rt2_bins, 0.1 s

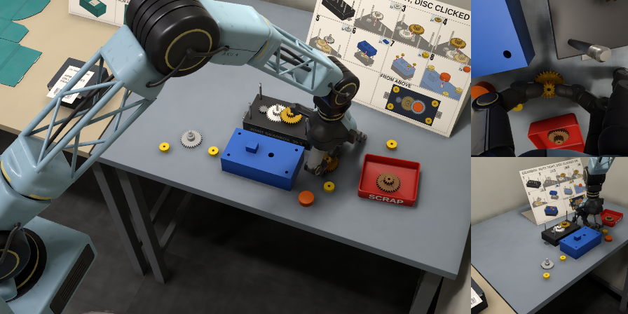R 645 -451 11, 0 -1 -100, 97 -26 0, 16, tips 0 -22 157, 30 111 168, 0 18 159, -30 109 169. Base. Camera -259 -683 1291, 52 28 -80, 39 -92 -6

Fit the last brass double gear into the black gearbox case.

0 128 128 129 128 128 128 252 128 128 128 128 127 129 128 128 128 128 128 128 128 128 128
